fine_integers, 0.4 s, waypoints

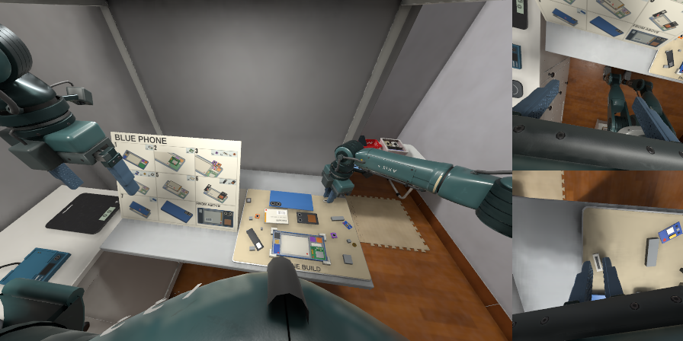R 543 -209 33, 0 0 -100, -96 -29 0, 16. L 290 324 306, 1 -1 -100, 0 -100 1, 110. Base. Camera 111 10 543, 73 9 -68, 13 -99 0
54304,-20934,3290,25213,-18708,2,1616,28985,32387,30577,31365,21,89,11000,0,0,0

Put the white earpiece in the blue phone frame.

54310,-20954,2387,25215,-18714,9,1616,28984,32386,30590,31366,21,86,11000,-5,-4,0
